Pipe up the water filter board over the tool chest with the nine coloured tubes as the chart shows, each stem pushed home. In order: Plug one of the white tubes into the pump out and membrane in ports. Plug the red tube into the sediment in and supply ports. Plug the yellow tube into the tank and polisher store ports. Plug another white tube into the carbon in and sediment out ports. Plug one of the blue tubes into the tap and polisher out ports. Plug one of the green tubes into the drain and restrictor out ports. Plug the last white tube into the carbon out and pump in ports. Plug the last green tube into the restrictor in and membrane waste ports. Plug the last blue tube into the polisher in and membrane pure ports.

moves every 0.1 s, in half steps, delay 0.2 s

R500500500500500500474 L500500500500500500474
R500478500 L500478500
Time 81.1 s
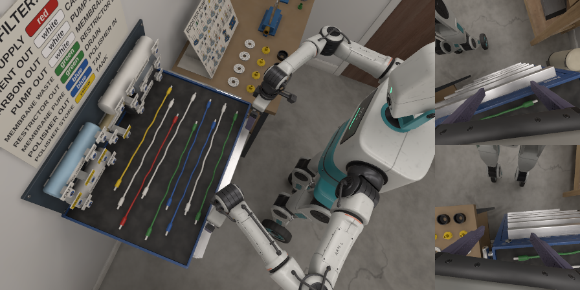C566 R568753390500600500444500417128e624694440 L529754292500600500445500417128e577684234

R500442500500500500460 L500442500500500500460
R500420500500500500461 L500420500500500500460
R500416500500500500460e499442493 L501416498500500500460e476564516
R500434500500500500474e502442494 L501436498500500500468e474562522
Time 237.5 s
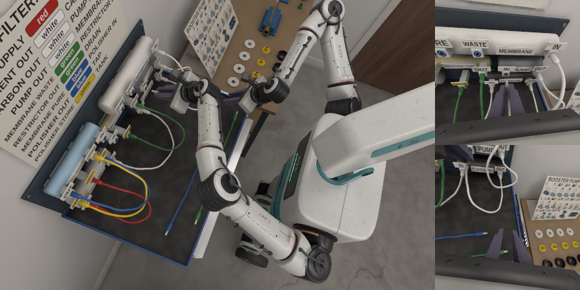C566 R538734397459583537556491582024e605659433 L471721392439569539535479591012e520663292

hold
hold
hold
L484500506
L471498512
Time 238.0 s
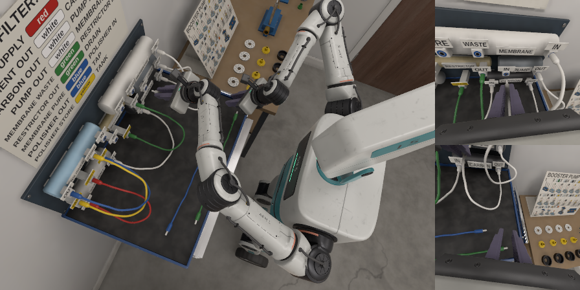C566 R538735396460584537557491581024e604658432 L472721392439569539535479591012e520663292

L476500512
L482500506
L488500504
L491500505
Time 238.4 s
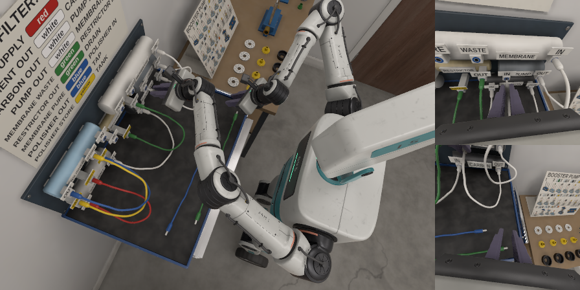C566 R538735396461584537557491581024e604658432 L467721394439570539535480591012e520666294

L494500504
L495500502502500501500
hold
hold
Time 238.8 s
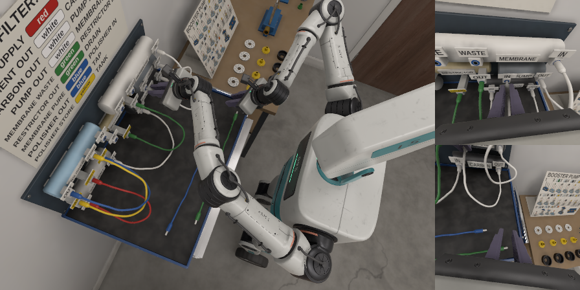C566 R539735396460584537557491581024e604658432 L466721394439570538535480592012e520667295

L478498502506500502500
L460498503509500504500
L443496502508498506500
L428494502505496509500
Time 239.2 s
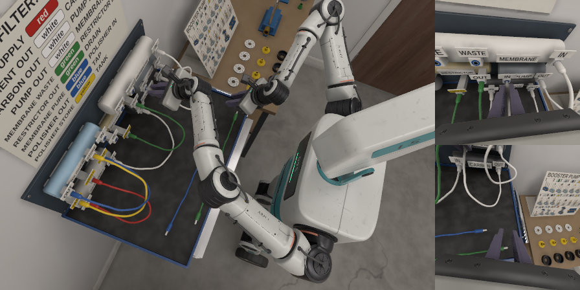C566 R539735396460584537557491581024e604658432 L465721395440569540535478591012e519667294

L423494503504494512500
L435494501
L461496501503494508500e505494504
L485498500503496503500
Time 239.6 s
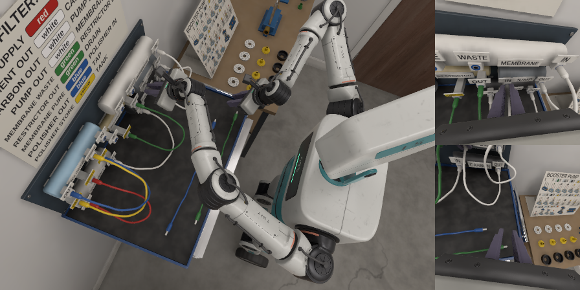C566 R540734396460584537558491581024e604658432 L462721396441569542536476590013e519670295

L496500500501496503500
L502500501
L503500499
L503500499500500500500
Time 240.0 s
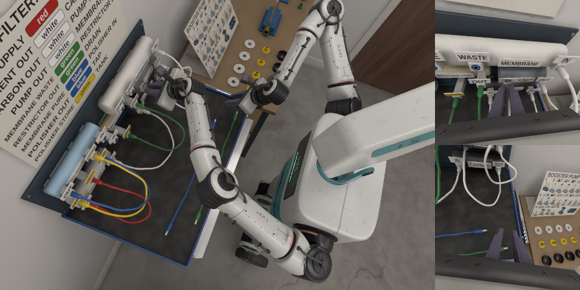C566 R538735396461584537557491581024e604658432 L462721396441569542535475590012e519668294

R500500500
hold
L503500499500500500512
hold
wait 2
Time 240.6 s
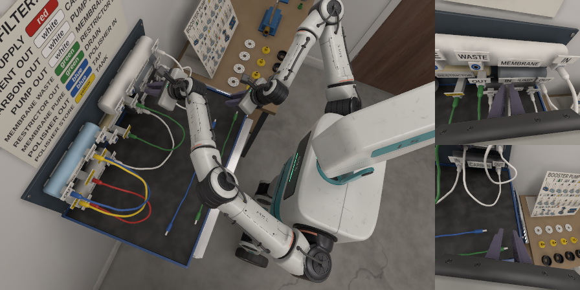C566 R538735396461584537557491581024e604658432 L462721396440569542535475590012e519668294

R501500498500502500500 L505494498
R501506492504514502500 L526476485
R504510484505530504500 L549456471
R504510480506536507500 L563448457
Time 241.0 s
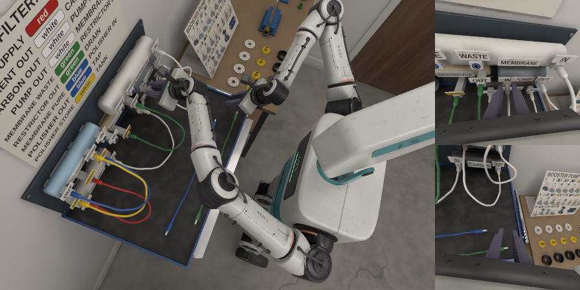C566 R538735396461584538559491580024e604657432 L464720395440569541535476591024e519668294

R504510480506536507500 L572448452e508436454
R506512481507536505500 L570452442496496498500
R506512481507538505500 L558460429496492498500
R504510480504538506500 L525474413494486500500
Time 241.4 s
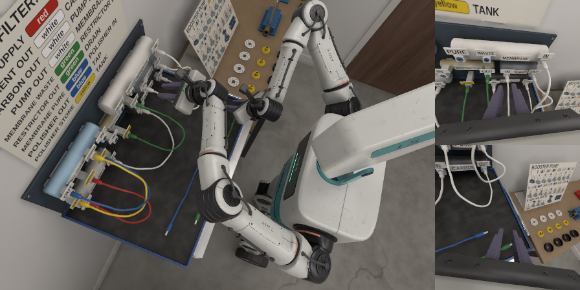C566 R539738392470580551579491561024e588654422 L478709386440568542535476591024e519656284

R504510480504536506500 L494488400492478499500
R506512481507536505500e450502449 L479498396492476499500e499476445
R506512481507536505503e454506448 L473502393492476499500e501478446
R505512478506536507500e460510455 L480504392490474498500e501482451
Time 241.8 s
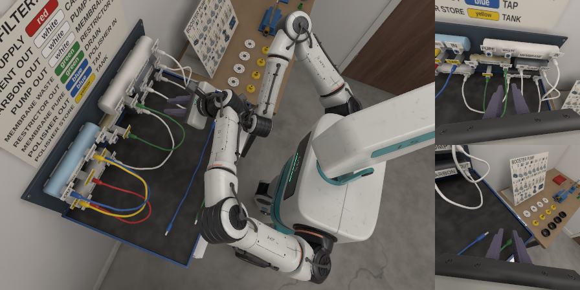C566 R541740387483577562593492536024e574654411 L482704366435570531523479595024e520647272

R507512479504536506500 L491508392490474498500e504486454
R506512481504536506500e470508457 L505510396492474499500e506484455
R506512481507536505500e475494446 L516514394492474499500e508486460
R505512478507536505500e478498450 L528516397489474500500e512486466
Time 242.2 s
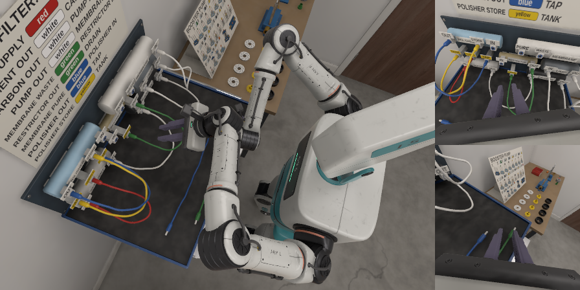C566 R542743383498574568600495508027e565656400 L479705342432572514505485599024e520643260

R504510480504534506500e482510466 L537518401489474500500e512486470
R505506489503520503500 L543518403492474499500e513486473
L546520404492474499500
L546520404490474498500
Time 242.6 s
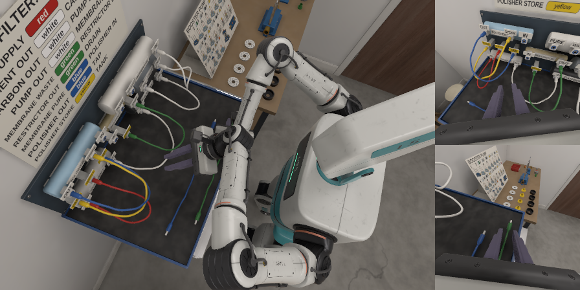C566 R543745378513571569598500482027e559657390 L486708320431572497486491599024e523639251

L546520404490474498500
L546520404492474499500
L541518411492476499500e513492479
L525510445494486500500
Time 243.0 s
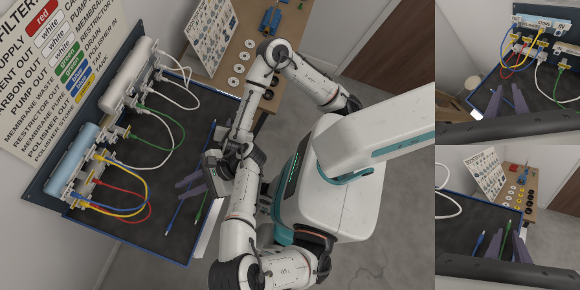C566 R543745378514570570598500481027e559657389 L496713298433571480468497595024e525637245

L510504482
L503502499498498499500
hold
R501500503
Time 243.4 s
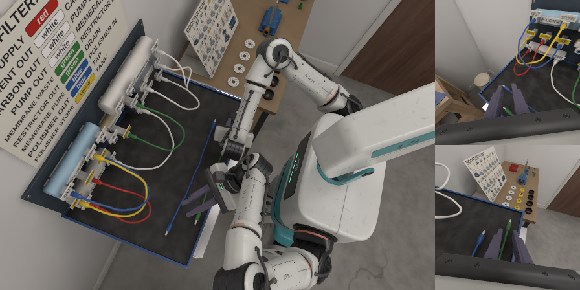C566 R543745378514570570598500481027e559657390 L500715289435571472460499592024e527636241

R505506519500496500500
R508510538500490500500
R511512546500488500500
R511512541500488500500
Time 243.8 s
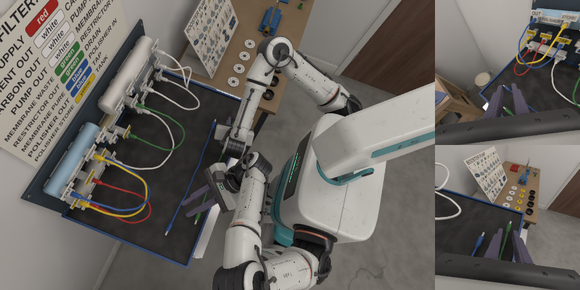C566 R544746381512570570599500484027e559657391 L500715289435571471459500591024e527636242

R505514524500492500500
R501516507
R500522500 L498500499
R500526500
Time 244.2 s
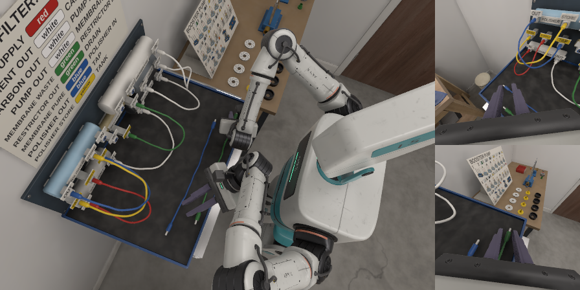C566 R545749389507571571600500491027e563657398 L501715289435571471459500591024e527636242

R500518500
hold
hold
R500502500498500499473
